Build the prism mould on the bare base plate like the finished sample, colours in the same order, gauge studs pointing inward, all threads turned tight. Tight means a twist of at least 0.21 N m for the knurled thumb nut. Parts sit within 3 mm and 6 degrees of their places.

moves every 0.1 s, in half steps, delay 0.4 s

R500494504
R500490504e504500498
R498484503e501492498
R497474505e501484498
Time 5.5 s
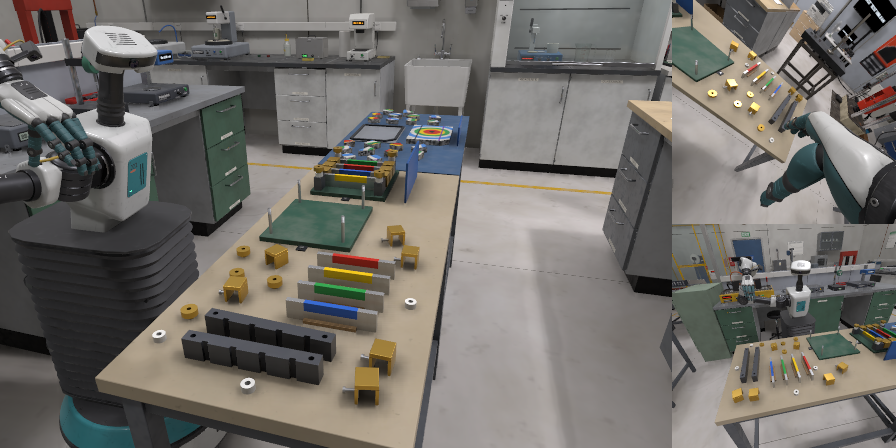C526 R387560439500600500598500479096t515488623i521606624m504606625r487607622l472604602e314574432

R497464505e505478496
R498456503498500499500e503468495
R500448504e490452501
R501444506e468430513
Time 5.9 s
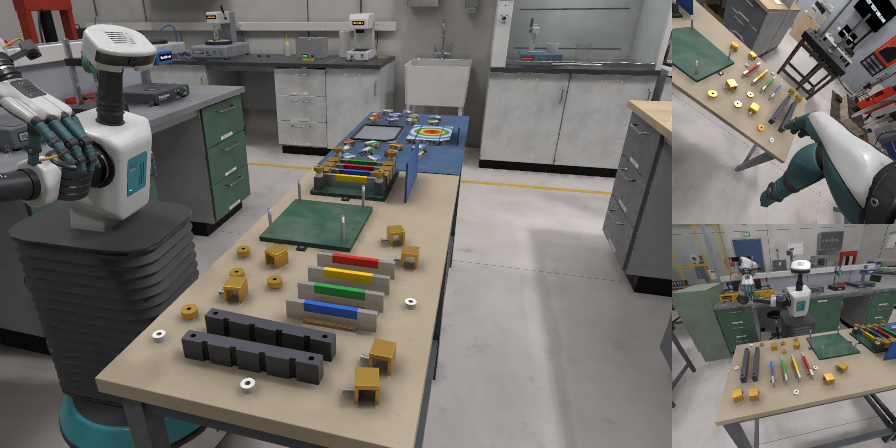C526 R386559439500600500598500479096t515488623i521606624m504606625r487607622l472604602e314574432

R500436504e442400532
R500436504e449404532
R501438506e471424517
R502444504501500498500e488442504
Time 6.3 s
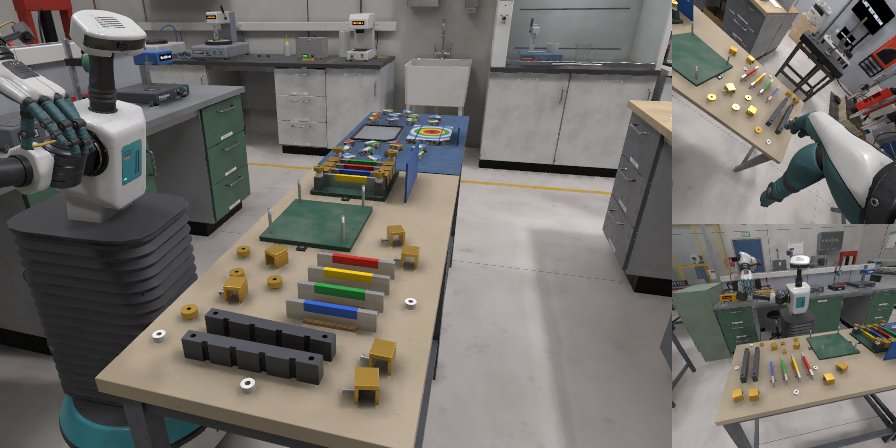C526 R386551439501600500598499479096t515488623i521606624m504606625r487607622l472604602e312566432

R503448502e492446502
R503450502e491446504
R502452504e496452500
R502450504e494450501
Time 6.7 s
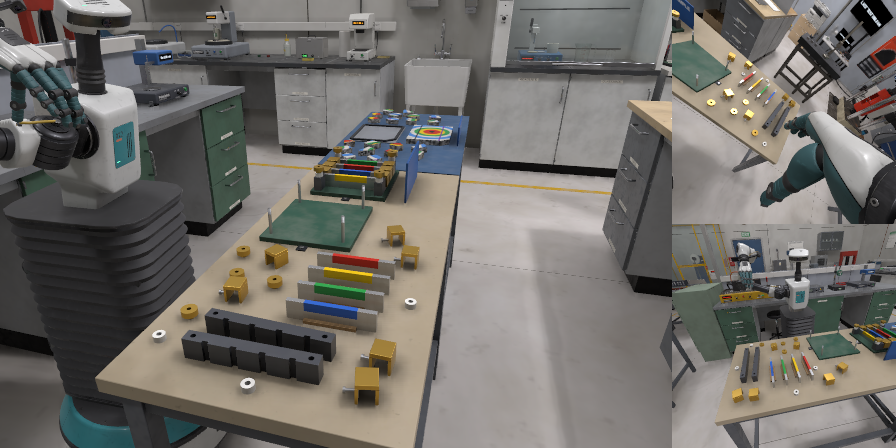C526 R385540439501600500598499479096t515488623i521606624m504606625r487607622l472604602e302546438

R502452504e498456496
R503454502e500460493
R505454503e496452500
R505452503e493448503
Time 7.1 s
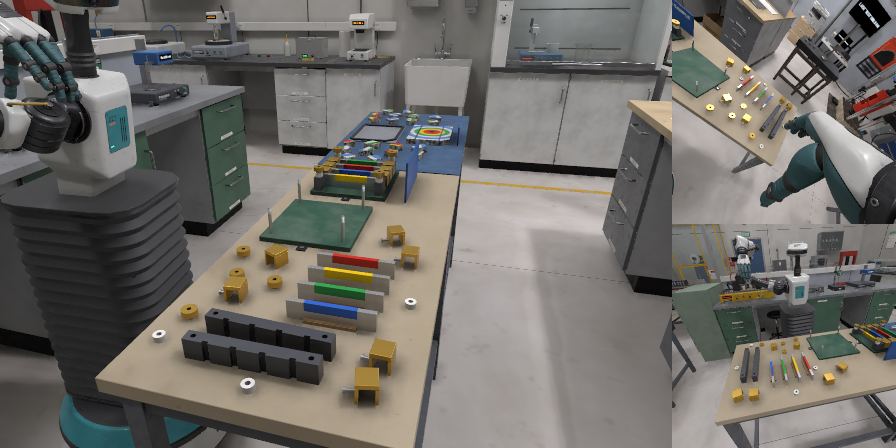C526 R385530439501600500598499479096t515488623i521606624m504606625r487607622l472604602e298533440

R504452505e497454498
R502452504e498454496
R503452502e498454499
R503456502e500458496
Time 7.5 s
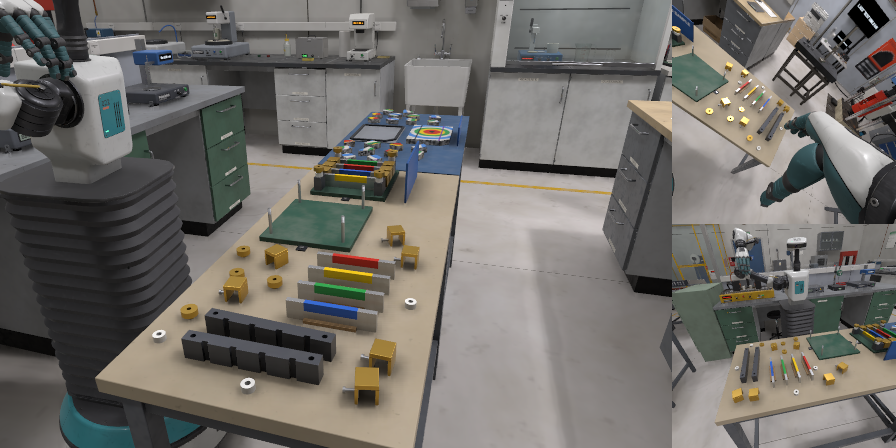C526 R386522439501600500598499479096t515488623i521606624m504606625r487607622l472604602e297522441

R505456503e501462494
R505454503e499456497
R505456503e500460496
R503456502e499456497
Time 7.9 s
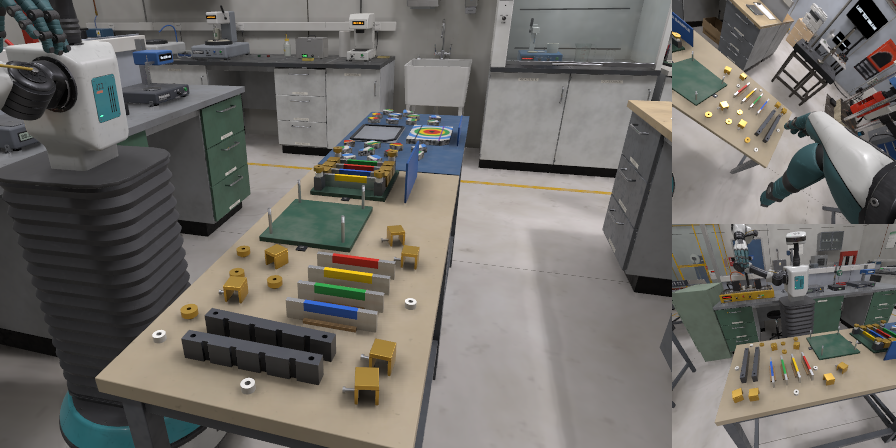C526 R385513439501600500598499479096t515488623i521606624m504606625r487607622l472604602e295510443

R505458503e502462497
R505460503e504468490
R505460503e504468490
R503460502499500502500e504466493
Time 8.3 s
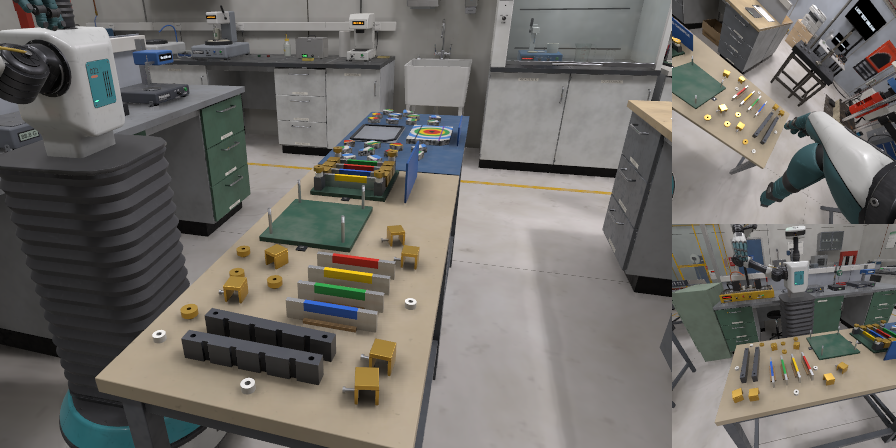C526 R386504439501600500598499479096t515488623i521606624m504606625r487607622l472604602e293500444

R503458502e504466493
R505456503e505466492
R505452503e503460495
R505454503e505464492
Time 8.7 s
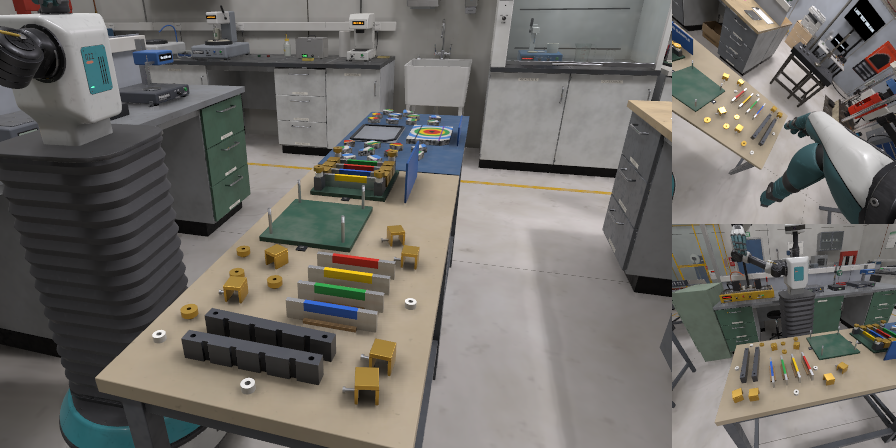C526 R386497439501600500598499479096t515488623i521606624m504606625r487607622l472604602e293491444

R505458503e511480483
R505468503e519500469
R506476501e515504476
R506486501e509502489
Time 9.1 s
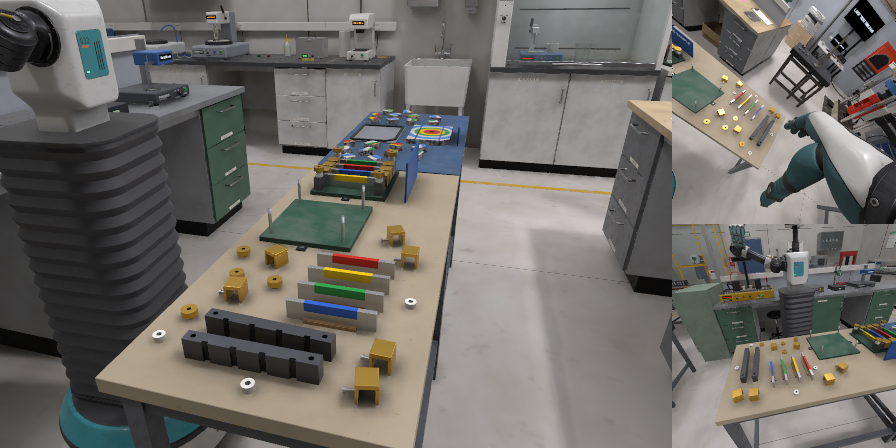C526 R386488439500600500598500479096t515488623i521606624m504606625r487607622l472604602e293481445

hold
hold
hold
R502494504
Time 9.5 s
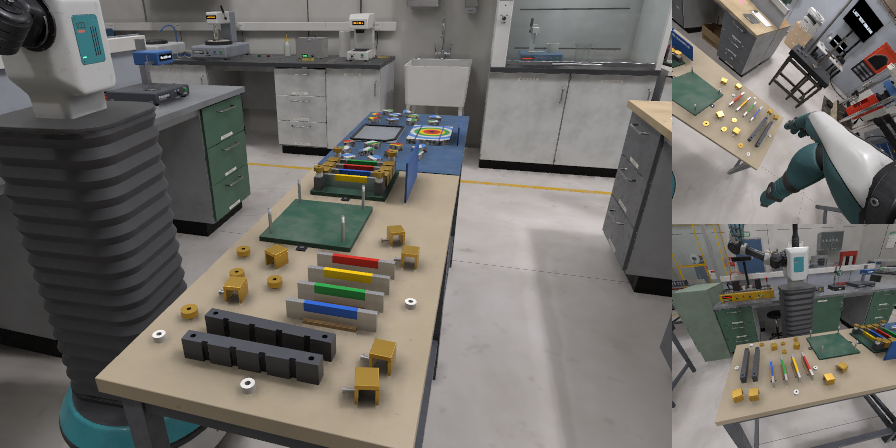C526 R386483439500600500598500479096t515488623i521606624m504606625r487607622l472604602e294477442

hold
hold
R506496501
R508496498
